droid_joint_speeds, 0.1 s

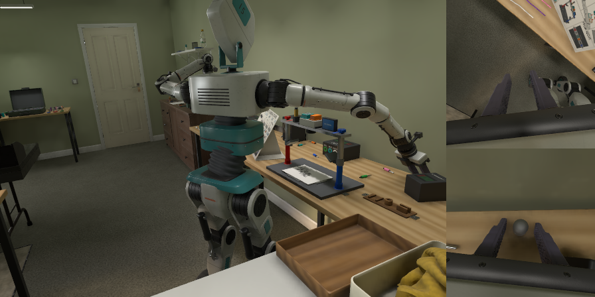R joints 73 62 -120 46 -88 21 -143, 543 -708 3, 46 -36 -81, -62 -79 0, 57. L joints 103 77 -75 108 -78 115 -128, 371 400 337, 0 0 -100, 29 -96 0, 39. Torso joints 382. Base. Camera -952 -764 576, 74 61 -29, 62 -78 -7

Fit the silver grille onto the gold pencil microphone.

[-0.01, 0.00, 0.00, -0.01, 0.01, 0.00, -0.01, 0.87, 0.00, 0.00, 0.00, 0.00, 0.00, 0.00, 0.00, 0.69, 0.000, 0.000, 0.000, 0.00]
